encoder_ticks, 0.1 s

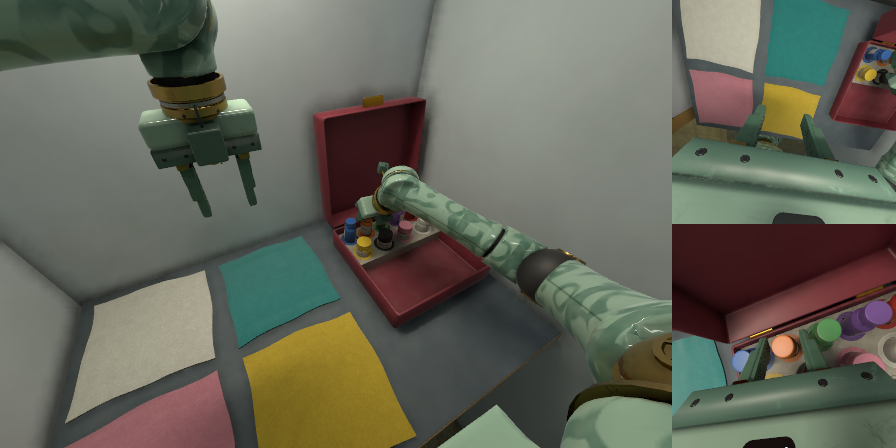R joints 45 45 -35 92 61 -83 58, 616 -358 99, 59 -5 -81, -11 -99 -2, 42. L joints 124 4 -97 75 154 -113 107, 473 -26 353, 0 0 -100, 0 -100 0, 50. Torso joints 319. Camera 150 -36 565, 68 -32 -66, -43 -90 0
2556,2564,1650,3098,2738,1107,2705,42,3461,2095,947,2905,3797,764,3267,50,319

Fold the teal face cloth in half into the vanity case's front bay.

2559,2580,1657,3129,2762,1077,2725,42,3460,2095,947,2905,3797,764,3267,50,319
